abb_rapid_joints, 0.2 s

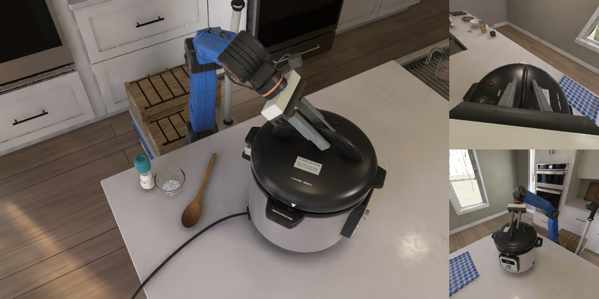R joints 12 9 50 38 81 -42, 972 -56 360, 64 48 -60, 60 -80 0, 36. Camera 1383 -548 1056, -55 30 -78, 48 88 0
MoveAbsJ [12.4,9.4,50.3,37.6,81.4,-41.6], vmax, fine, tool0;
g_MoveTo 35.9;

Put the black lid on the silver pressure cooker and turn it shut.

MoveAbsJ [12.4,9.1,51.0,37.6,81.2,-41.7], vmax, fine, tool0;
g_MoveTo 0.3;
